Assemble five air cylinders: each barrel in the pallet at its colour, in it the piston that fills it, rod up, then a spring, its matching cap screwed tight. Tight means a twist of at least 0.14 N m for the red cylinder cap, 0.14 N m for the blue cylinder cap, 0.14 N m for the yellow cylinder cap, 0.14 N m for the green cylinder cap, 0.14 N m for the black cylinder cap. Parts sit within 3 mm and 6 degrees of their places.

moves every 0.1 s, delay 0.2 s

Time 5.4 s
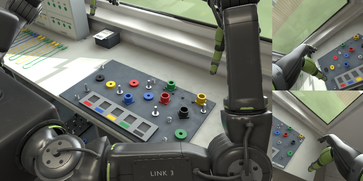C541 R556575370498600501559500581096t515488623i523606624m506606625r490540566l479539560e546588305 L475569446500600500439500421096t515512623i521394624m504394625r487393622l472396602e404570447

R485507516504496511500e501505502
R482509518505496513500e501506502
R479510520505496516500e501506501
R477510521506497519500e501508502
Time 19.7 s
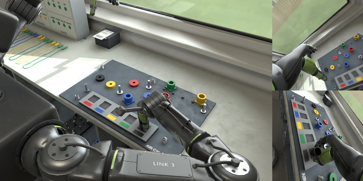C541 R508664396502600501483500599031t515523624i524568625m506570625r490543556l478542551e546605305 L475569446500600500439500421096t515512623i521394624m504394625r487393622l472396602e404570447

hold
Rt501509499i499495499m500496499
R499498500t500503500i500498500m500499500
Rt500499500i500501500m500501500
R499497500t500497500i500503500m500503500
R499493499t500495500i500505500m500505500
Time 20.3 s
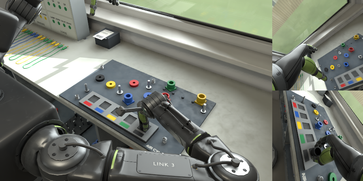C541 R508664396502600501483500599033t515522625i524569626m506571625r490543556l478542551e546604305 L475569446500600500439500421096t515512623i521394624m504394625r487393622l472396602e404570447

R498487501t500490500i500511500m500510500r500498504l501498502
R496481507500502500500t500493500i500509500m500507500r500499503l500499503
R492478515500505500500t500497500r500498507l501498506
R487482528500509500500r500500504l500499503
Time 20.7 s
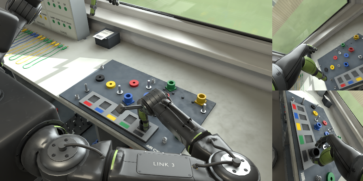C541 R508659397502600501485500599050t515514625i524579626m506579625r490542559l478541553e547603306 L475569446500600500439500421096t515512623i521394624m504394625r487393622l472396602e404570447

R482489539500512500500r500500504
R480495543500515500500r500500502l500500502e494499555
R480497543500516500500r500500502e488499557
R480498543500516500500r500500502e485501554
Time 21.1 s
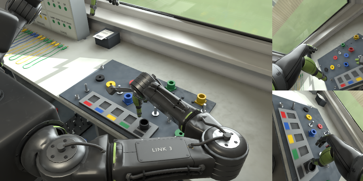C541 R501654412501600500502500600051t515514625i524580626m506580625r490541563l478540556e545602326 L475569446500600500439500421096t515512623i521394624m504394625r487393622l472396602e404570447

R480500542501515500500r500500502l500500502e481503551
R483503536501512500500r500499501
R486504530500509500500r500499501
R491507519500506500500l501499501
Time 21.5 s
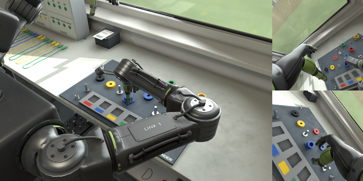C541 R494654429500600500522500598051t515514625i524580626m506580625r490541566l478540559e540602343 L475569446500600500439500421096t515512623i521394624m504394625r487393622l472396602e404570447

R495508509
R498506502501501500500
R499503500
R499500499
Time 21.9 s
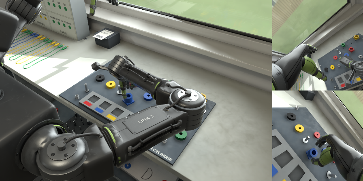C541 R491658436500600500529500596051t515514625i524580626m506580625r490540566l479539560e534605354 L475569446500600500439500421096t515512623i521394624m504394625r487393622l472396602e404570447

L499499499
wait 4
R500499499
R501499499
hold
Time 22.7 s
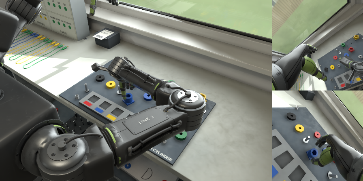C541 R491658436500600500529500596051t515514625i524580626m506580625r490540566l479539560e534605354 L475569446500600500439500421096t515512623i521394624m504394625r487393622l472396602e404570447

hold
hold
R500502499
R501505499
R501511499
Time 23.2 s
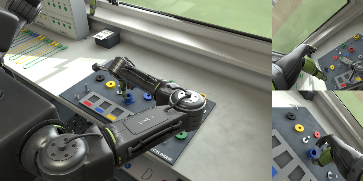C541 R491658436500600500529500596051t515514625i524580626m506580625r490540566l479539560e534606354 L475569446500600500439500421096t515512623i521394624m504394625r487393622l472396602e404570447

R500514499
R500513499
R500509499
R499505498
